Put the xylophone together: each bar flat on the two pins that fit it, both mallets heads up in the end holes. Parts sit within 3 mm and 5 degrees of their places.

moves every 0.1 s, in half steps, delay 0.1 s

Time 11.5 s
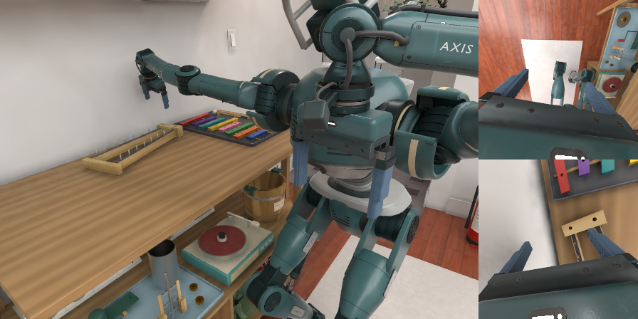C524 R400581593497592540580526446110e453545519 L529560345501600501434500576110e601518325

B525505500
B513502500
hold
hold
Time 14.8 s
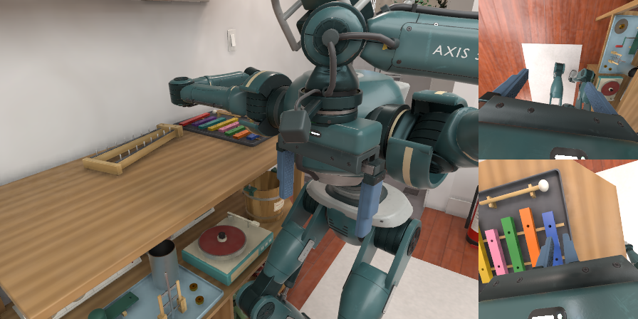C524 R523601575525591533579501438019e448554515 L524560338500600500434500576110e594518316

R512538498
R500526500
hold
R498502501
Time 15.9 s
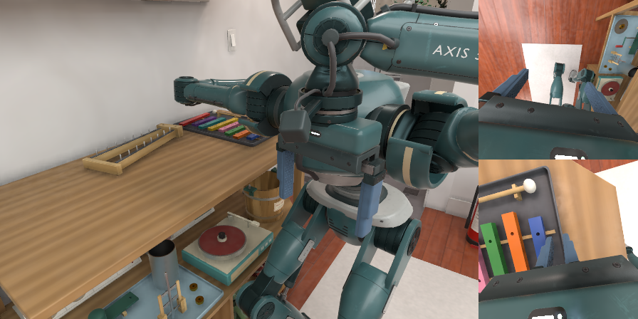C524 R528609575526591533579500438019e450553517 L524560338500600500434500576110e594518316

R509534492
R506528495
R509518492
R516508487
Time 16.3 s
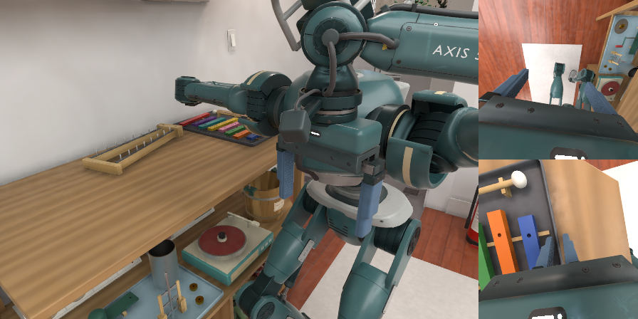C524 R530616574527590533578499438019e451553518 L524560338500600500434500576110e594518316

R522500482
R526498479500500500500
R528498477
R528500477
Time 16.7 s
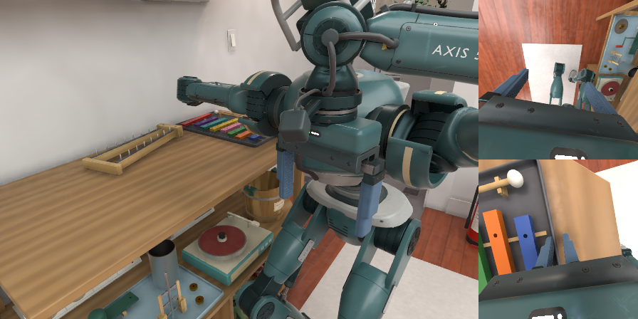C524 R534616570526590534579500438019e452554520 L524560338500600500434500576110e594518316

R525500480
R522500482
R514500489
R508500494
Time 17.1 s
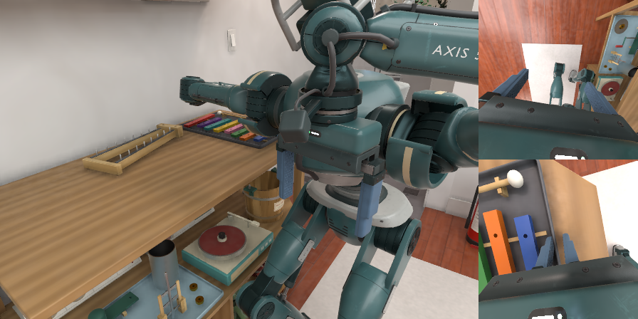C524 R538616567527590534579500438019e454554522 L524560338500600500434500576110e594518316

R505500496
hold
hold
R502478499
R500454500
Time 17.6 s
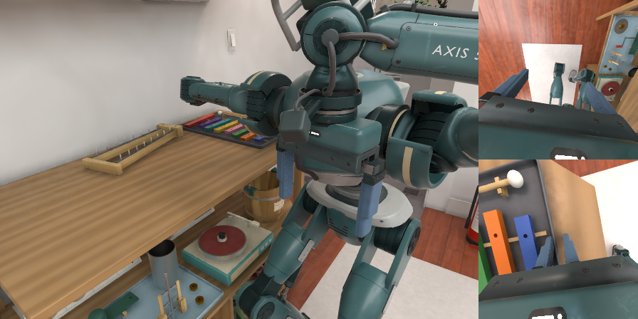C524 R538616567526590534579500438019e455554523 L524560338500600500434500576110e594518316

R500442500
R500448500
R500470500
hold
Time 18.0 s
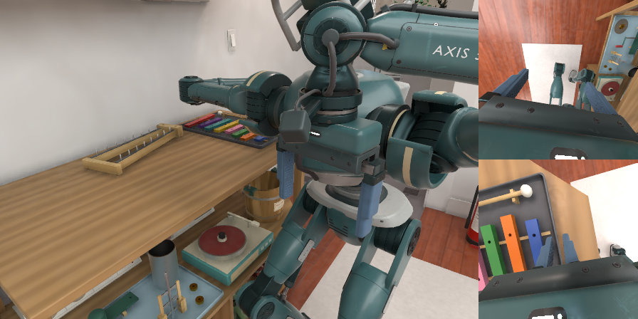C524 R538605567527590534579500438019e454554522 L524560338500600500434500576110e594518316

R498500501
hold
B499500500
B491498500
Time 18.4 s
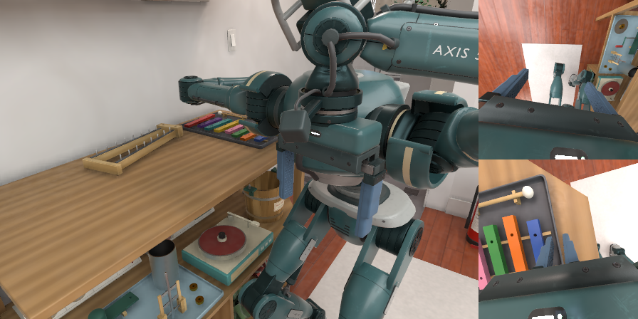C524 R538605567527590533579500438019e454554522 L524560338500600500434500576110e594518316

B477495500
B461492500
R503502503 B450490500
B446489500
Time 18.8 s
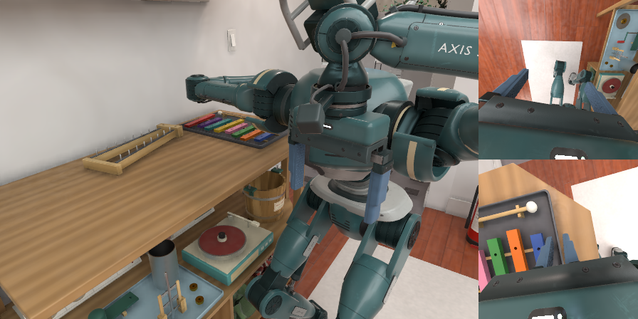C524 R545605576527590534579500438019e459554528 L530560347501600501434500576110e599518323

B448489500
B456491500
B469493500
B485497500
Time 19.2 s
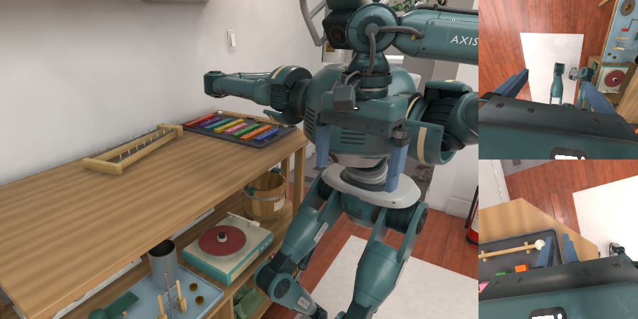C524 R558605593527591533579500438019e472554546 L543560364500600500435500576110e613518340

hold
hold
hold
hold
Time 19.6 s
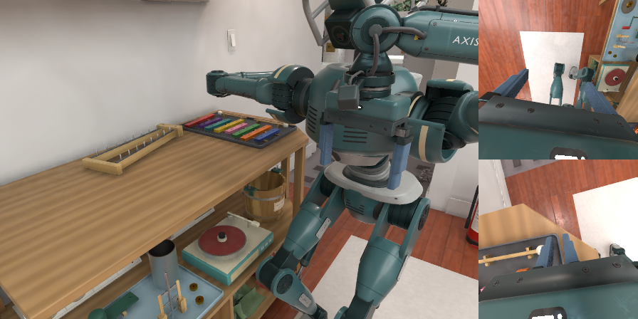C524 R559605594527590534579500438019e475554549 L544560365500600500434500576110e615518343

hold
hold
R476498509
R450498517501498502504
R420496526503498500500
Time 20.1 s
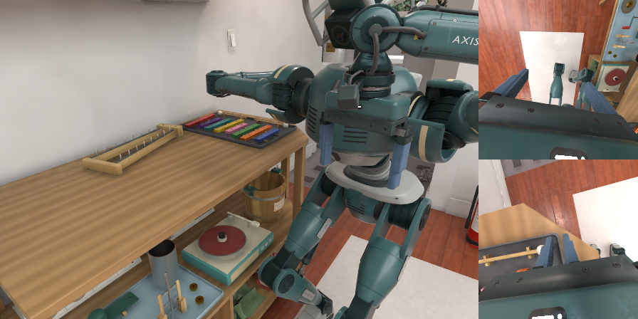C524 R557605595527590533579500438019e474554548 L545560365500600500434500576110e615518343

R403496532503498500506
R391494537503498500500
R391494537503498500500
R391494537503498500500
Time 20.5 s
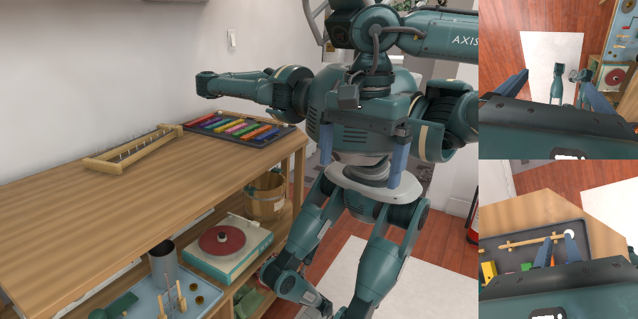C524 R538604601526590536580501440025e465553536 L544560365500600500434500576110e615518343

R391496537504496502504
R391496537
R391494537504498502503
R392494538504498502500
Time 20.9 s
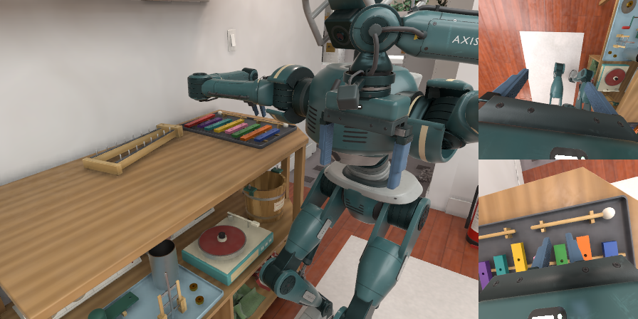C524 R515603609524589538581504441029e460552526 L544560365500600500435500576110e615518343

R391494537504498502500e493512482
R391494537503498500500e497516493
R391494537503496500505
R394494537504496502500
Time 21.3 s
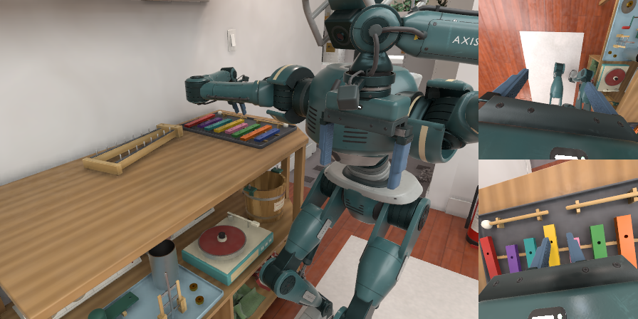C524 R492601617523588541582505443032e459555522 L544560365500600500434500576110e615518343

R394496537504498502500
R392494538506498501500
R392494538504498502504
R392494538505496503500
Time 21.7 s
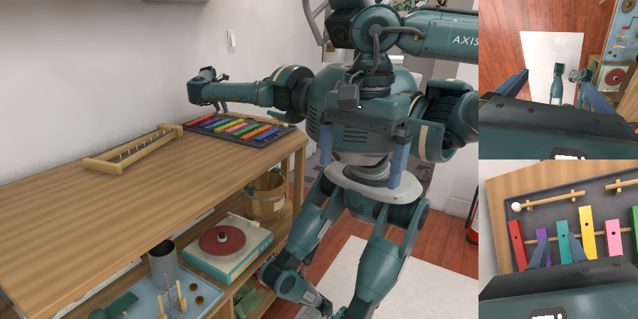C524 R469600624522587544583507444037e460556526 L544560365500600500434500576110e615518343

R396496537
R410508532504498502500
R430522525504498502500
R460532514
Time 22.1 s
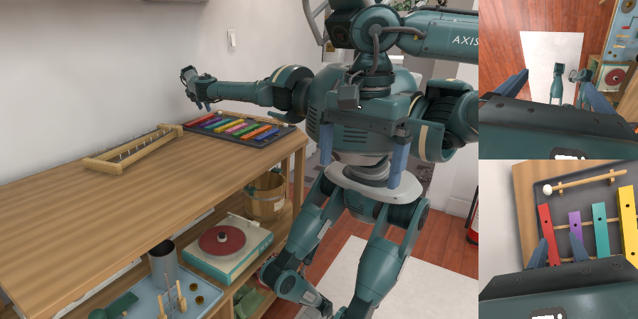C524 R448600631520586546584509446041e466557537 L544560365500600500434500576110e615518343

R487532506501498502503
R498522501
R500510500
hold
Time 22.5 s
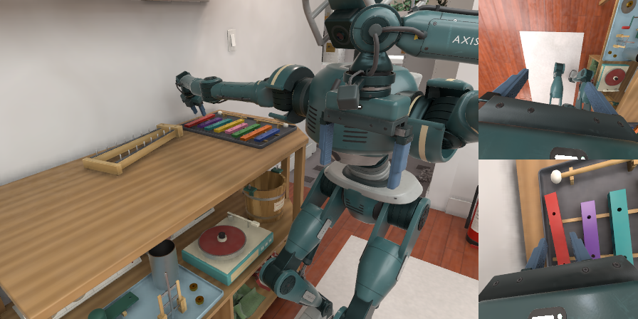C524 R443606633520586548584510447044e469559542 L544560365500600500434500576110e615518343

hold
hold
R493510495
R489520493
R488526494
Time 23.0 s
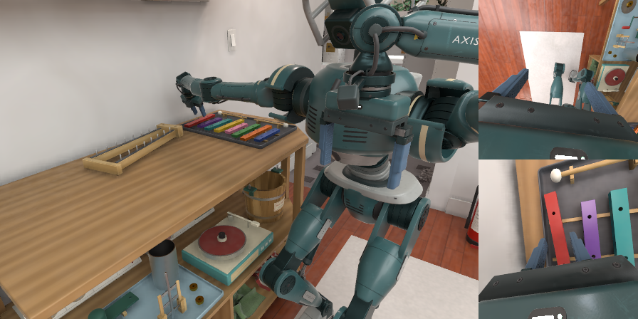C524 R442607633519586548584510447044e469559542 L545560365500600500434500576110e615518343

R492524496
R495524497
R499520498
R500512500
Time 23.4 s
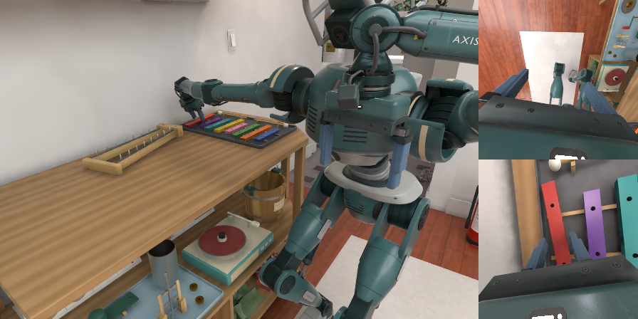C524 R441613632519586548584510447044e470561542 L544560365500600500434500576110e615518343

R500504500
hold
R500500500500500500460
R500500500500500500460
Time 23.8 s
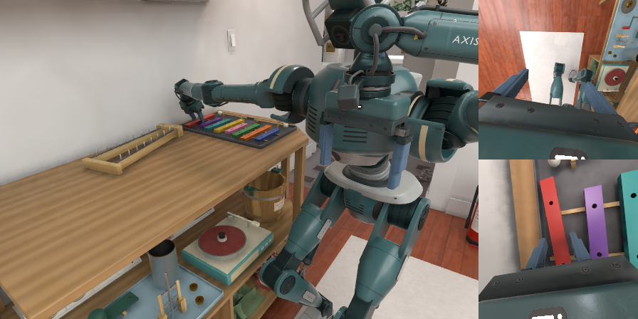C524 R440614632519586548584510447044e470562543 L544560365500600500434500576110e615518343

R500500500500500500460
hold
hold
hold
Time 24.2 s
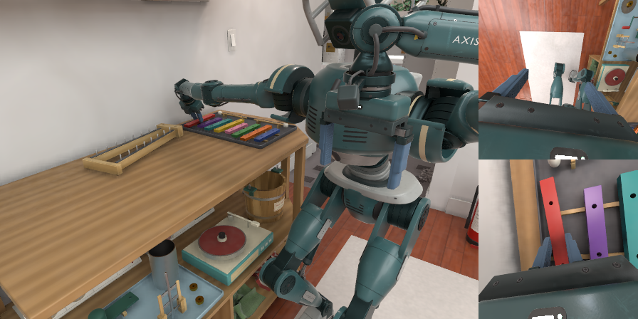C524 R440614632519586548584510447027e470562543 L545560365500600500434500576110e615518343

R500498500
R500478500
R499454498
R494426489500496500500
R487414474500490500500
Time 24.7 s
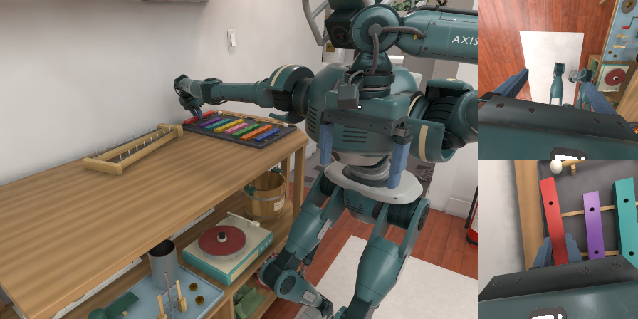C524 R440608632519586547584510447027e469560542 L544560365500600500434500576110e615518343

R471432449500478500500
R457460421500468500500
R449484408500462500500e452498387
R447496406502462499500
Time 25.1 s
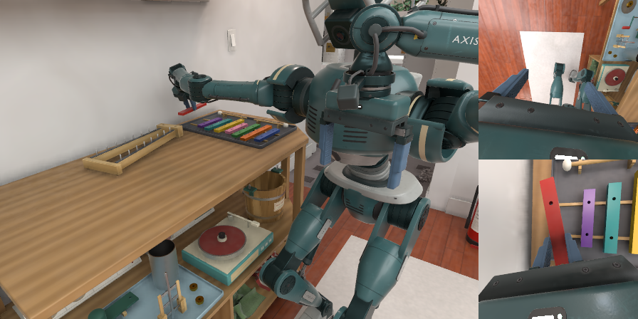C524 R433595619510586550592511463027e461554527 L544560365500600500434500576110e615518343

R449502405500462497500
R448502403499462498500
R449502405499462498500
R448502403498462501500
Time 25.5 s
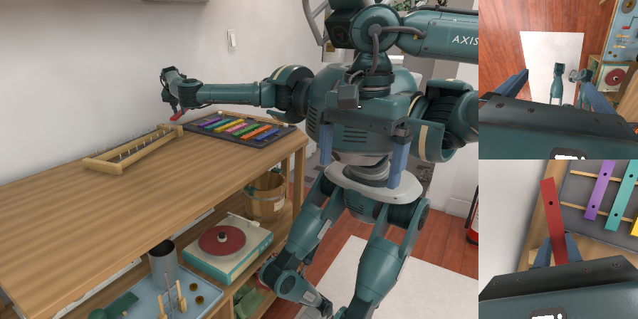C524 R423595599496586551599510490027e456554505 L544560365500600500434500576110e615518343

R448502403498462501500
R448500403500460500500
R448500403499460498500
R448500403500462500500
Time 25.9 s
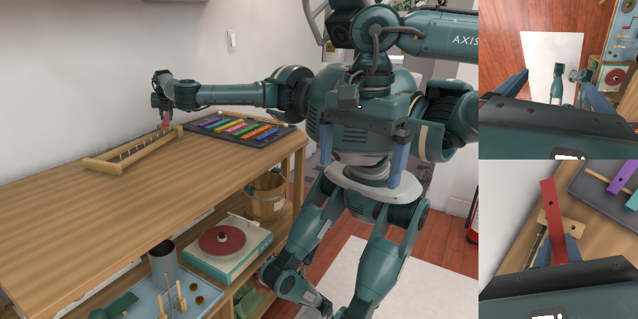C524 R412595579482586548598510519027e456551488 L544560365500600500434500576110e615518343

R449500402500462500500
R449500402500462500500
R449500402499462498500
R448500401498462501500
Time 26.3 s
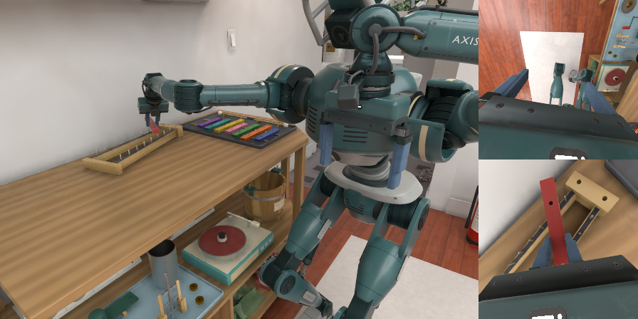C524 R401595558470586541589510545027e459549475 L544560365500600500434500576110e615518343

R450500399498462501500
R451500401500462500500
R451500401500460500500
R451500401500460500500
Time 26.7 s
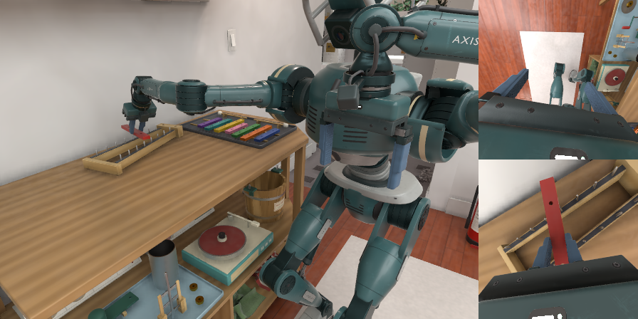C524 R391595537460586531573509568027e463548465 L544560365500600500434500576110e615518343

R451498401500462500500
R451500401500462500500
R456504410498466501500
R464508424498470501500
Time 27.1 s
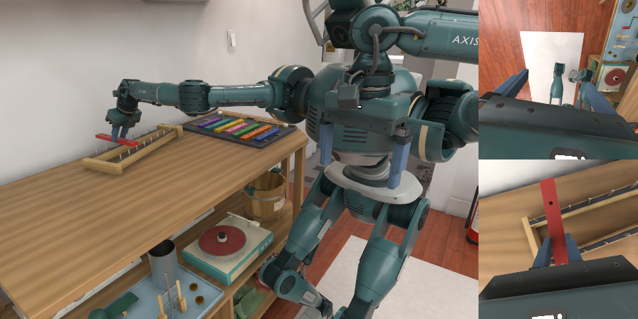C524 R380596516453586519551509585027e465547460 L544560365500600500434500576110e615518343

R479514455500482500500
R492520483
R499516498
hold
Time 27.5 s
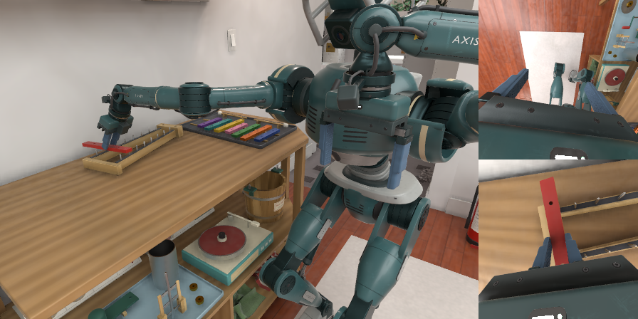C524 R376599508451586514542509590027e466548459 L544560365500600500434500576110e615518343

R501502502
hold
hold
hold
